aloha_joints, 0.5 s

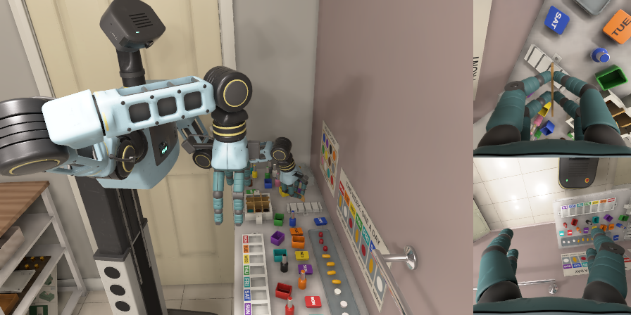R joints -2 122 23 118 -53 91 126, 364 -305 456, 0 0 -100, 0 100 0, 112, tips 19 -66 131, 19 66 131, -19 66 131, -19 -66 131. L joints 12 12 -13 98 0 -93 56, 508 255 97, 28 18 -94, -67 -67 -33, 0, tips 18 7 130, 19 -7 130, -19 -6 130, -19 8 130. Torso joints 865. Base. Camera 467 -841 831, -15 87 -46, 99 14 -5
[0.205, 0.204, -0.223, 1.709, 0.005, -1.618, 0.983, 0.00, 0.018, 0.007, 0.130, 0.019, -0.007, 0.130, -0.019, -0.006, 0.130, -0.019, 0.008, 0.130, -0.040, 2.124, 0.405, 2.063, -0.922, 1.586, 2.197, 1.00, 0.019, -0.066, 0.131, 0.019, 0.066, 0.131, -0.019, 0.066, 0.131, -0.019, -0.066, 0.131, 0.865, 0.000, 0.000, 0.000]

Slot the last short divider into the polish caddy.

[0.115, 0.082, -0.157, 1.814, -0.128, -1.792, 1.301, 0.00, 0.018, -0.007, 0.123, 0.019, 0.015, 0.118, -0.019, 0.015, 0.118, -0.019, -0.014, 0.118, -0.039, 2.123, 0.405, 2.063, -0.922, 1.586, 2.197, 1.00, 0.019, -0.066, 0.131, 0.019, 0.066, 0.131, -0.019, 0.066, 0.131, -0.019, -0.066, 0.131, 0.865, 0.000, 0.000, 0.000]
